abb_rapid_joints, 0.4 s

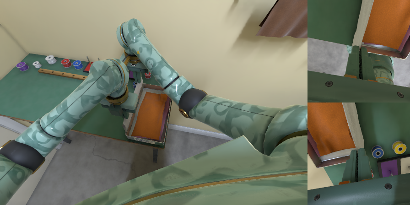R joints 48 -3 -24 77 124 161 -12, 528 -102 140, 0 0 -100, 55 84 0, 2. L joints 52 7 -62 103 112 -151 107, 378 -7 141, 0 -1 -100, -54 -84 0, 2. Torso joints 372. Base. Head -20 57. Camera 119 -25 595, 51 -19 -84, -35 -94 0
T_ROB_R: MoveAbsJ [48.2,-2.7,-23.7,77.1,124.1,161.0,-11.5], vmax, fine, tool0;
T_ROB_R: g_MoveTo 1.9;
T_ROB_L: MoveAbsJ [52.1,6.7,-62.4,102.9,111.5,-151.3,106.5], vmax, fine, tool0;
T_ROB_L: g_MoveTo 2.0;
Set_torso [372.3];
Set_base [0.0,0.0,0.0];
Set_head [-20.3,57.3];

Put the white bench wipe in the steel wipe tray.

T_ROB_R: MoveAbsJ [48.3,-2.9,-23.5,76.8,124.1,160.7,-11.5], vmax, fine, tool0;
T_ROB_R: g_MoveTo 4.4;
T_ROB_L: MoveAbsJ [52.1,6.7,-62.2,102.8,111.5,-151.3,106.4], vmax, fine, tool0;
T_ROB_L: g_MoveTo 5.2;
Set_base [-7.7,-12.0,0.0];
